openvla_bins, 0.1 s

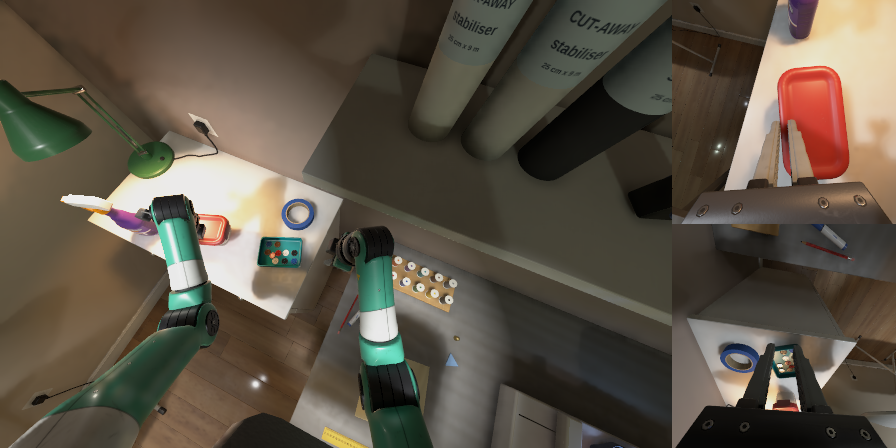R -16 90 619, -33 22 92, -35 88 -33, 26. L -425 49 673, -37 31 87, 7 -93 36, 11. Base. Camera 737, 0 -36 -93

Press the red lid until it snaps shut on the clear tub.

128 128 128 128 128 128 84 128 129 130 128 128 128 0 128 128 128
